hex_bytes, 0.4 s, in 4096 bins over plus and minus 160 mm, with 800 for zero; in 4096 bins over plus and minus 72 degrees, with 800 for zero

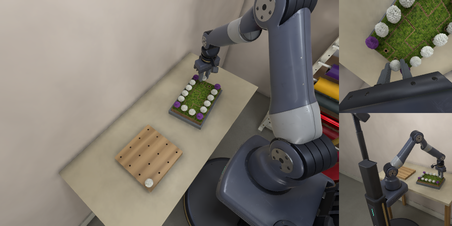R 169 682 622, 0 100 1, -88 0 -48, 28. Base. Camera 770, -1 86 52, 100 1 0

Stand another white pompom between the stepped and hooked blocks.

808803874800800800D49800800800
